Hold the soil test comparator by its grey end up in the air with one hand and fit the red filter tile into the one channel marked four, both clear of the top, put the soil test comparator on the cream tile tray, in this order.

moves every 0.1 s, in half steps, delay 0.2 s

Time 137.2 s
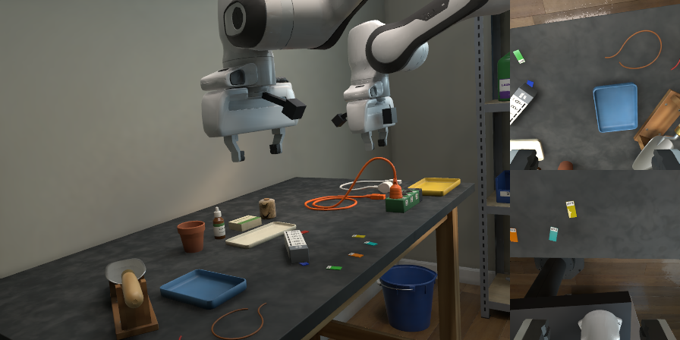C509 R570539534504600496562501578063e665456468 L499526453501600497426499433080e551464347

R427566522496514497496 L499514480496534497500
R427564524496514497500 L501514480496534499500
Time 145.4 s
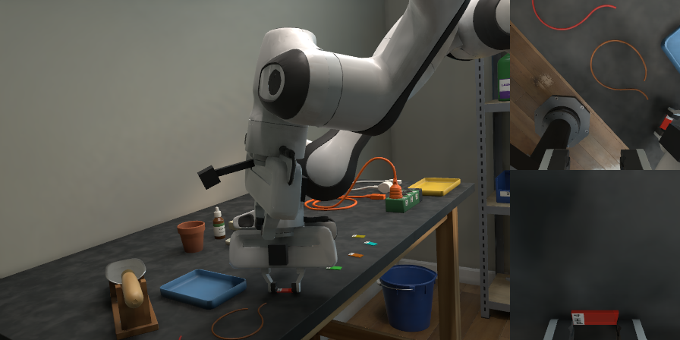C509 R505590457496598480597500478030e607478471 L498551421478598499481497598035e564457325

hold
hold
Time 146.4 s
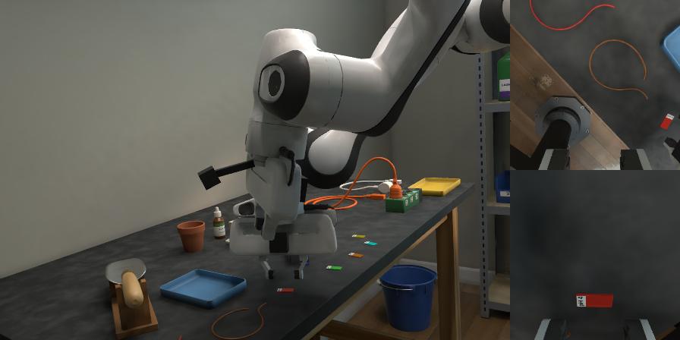C509 R506584461496599485598501481043e610475471 L498551422478598499483497598035e563457326

R525460590533482496500 L504530523499530504500
R525462588533484496504 L504530525500534502500
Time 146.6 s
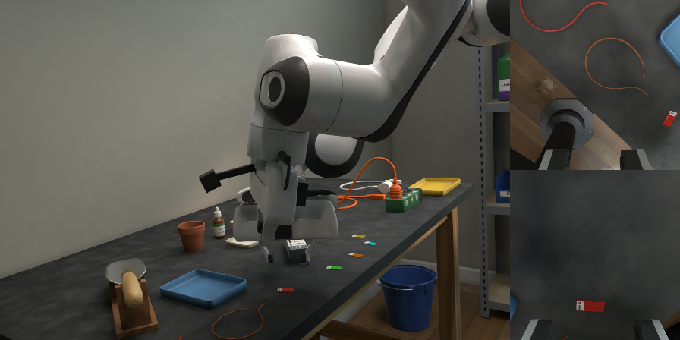C509 R509579469498600494599501486062e614472471 L498554423477597500491498600035e563457327

R525462579531484497500 L504530523500532502500
R522466575529486497500 L502526521499528504500
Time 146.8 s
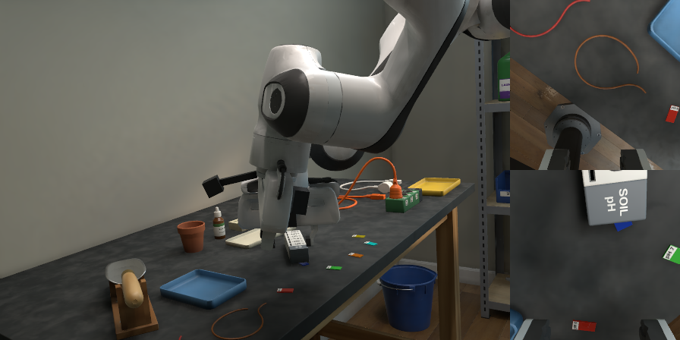C509 R512574479499600507600501493066e617470471 L499557426476597502503498600035e561457329

R517476554521490498500 L502518513500520502500
R509486532513494498500 L501512508500512500500
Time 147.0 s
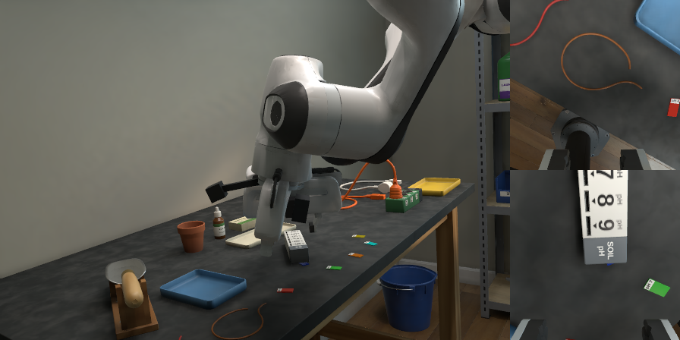C509 R514570488499598517600501499066e621468472 L499560428476597505515499599035e560458331

R505494515
R501498504
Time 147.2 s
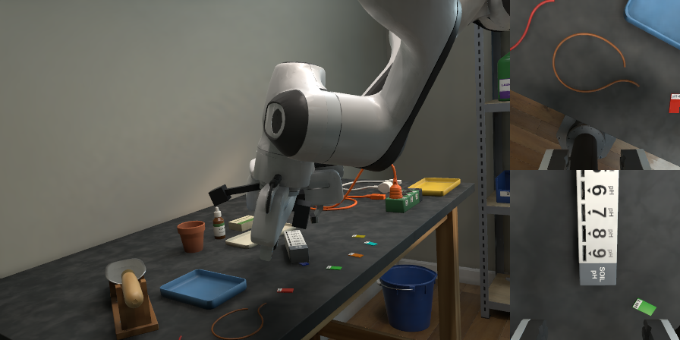C509 R516568493499597524600500502066e623467472 L499562430475597506522499598035e559458333

R500500500502500500500 L500500500
hold
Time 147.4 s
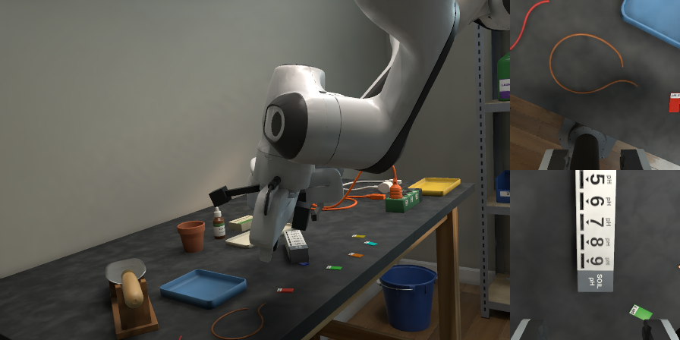C509 R516567494499597525600500503066e624466472 L499562430475597506523499597035e558458334

hold
R500512502500500500497
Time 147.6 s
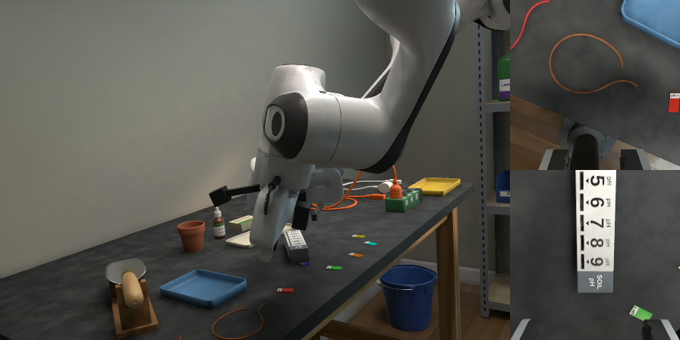C509 R516568494499597526600500503066e624466472 L499562430475597506523499597035e558458334

R499528506500500500496
R500550510498500500500
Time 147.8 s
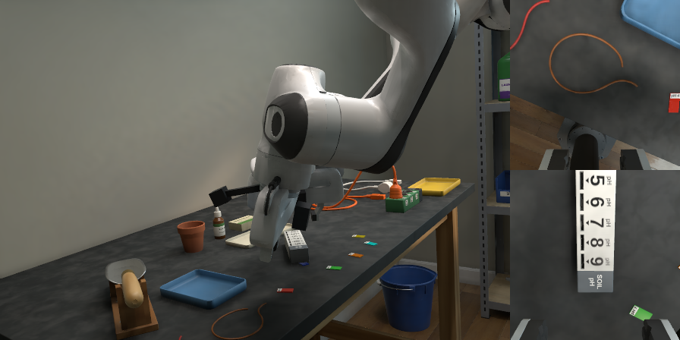C509 R516568494499597526600500503066e624466472 L499562430475597506523499597035e558458334

R502564513
R500562510
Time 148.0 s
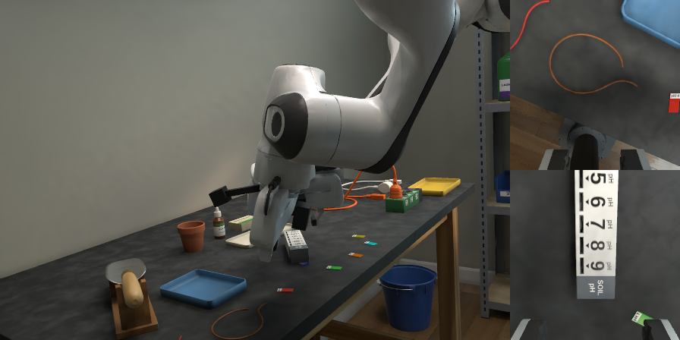C509 R516572495499597526600500503066e622467472 L499562430475597506523499597035e558458334

R499552506
R500538502
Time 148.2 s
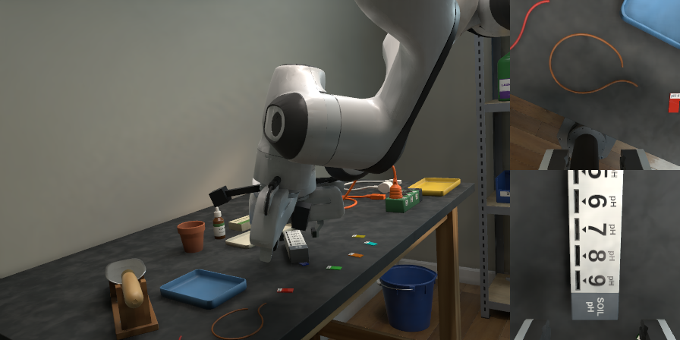C509 R516579496500597525600500503062e619469473 L499562430475597506523499597035e558458334

R502528502
R500514502
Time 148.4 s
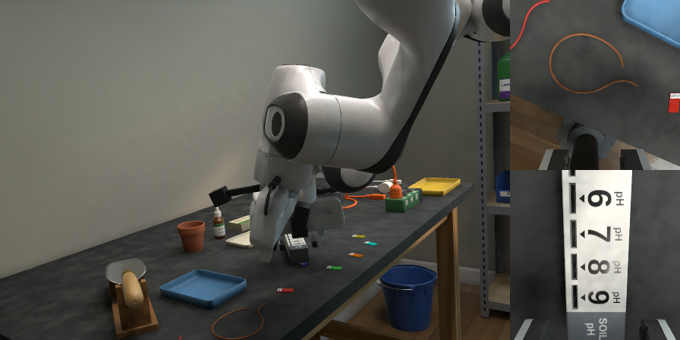C509 R516584496499597525600500503062e616471473 L499562430475597506523499597035e558458334

R500504500500500500497
hold
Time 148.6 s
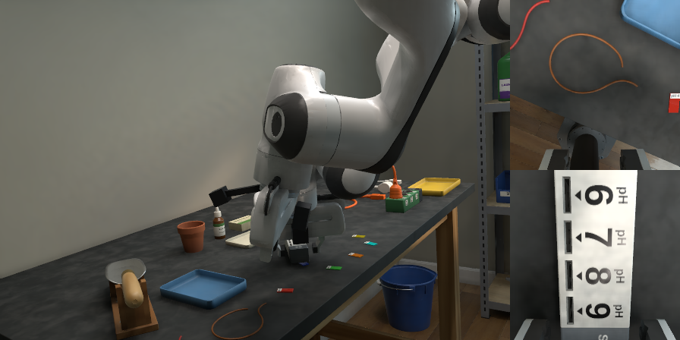C509 R516587497499597525600500503062e614472473 L499562430475597506523499597035e558458334

hold
R500500500498500500460
R500500500500500500460
